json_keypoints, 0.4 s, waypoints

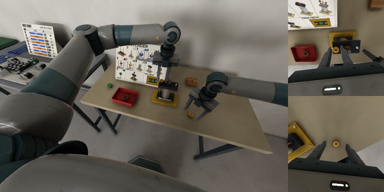R 500 -189 41, 0 0 -100, -64 -77 0, 82. L 603 37 170, 0 0 -100, 8 -100 0, 36. Base. Head 16 51. Camera 130 19 585, 60 17 -78, 27 -96 0
{"right": {"points": [499.8, -189.0, 161.2, 532.7, -150.1, 41.2, 467.5, -228.2, 41.2]}, "left": {"points": [603.2, 36.9, 289.9, 605.4, 9.1, 169.9, 600.9, 64.5, 169.9]}, "base": [0.0, 0.0, 0.000], "head": [0.273, 0.891]}

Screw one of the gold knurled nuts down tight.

{"right": {"points": [499.5, -189.1, 161.1, 533.1, -150.5, 41.3, 467.0, -227.9, 41.0]}, "left": {"points": [603.4, 36.3, 290.0, 626.8, 22.0, 169.9, 579.3, 50.7, 170.1]}, "base": [0.0, 0.1, 0.000], "head": [0.259, 0.883]}
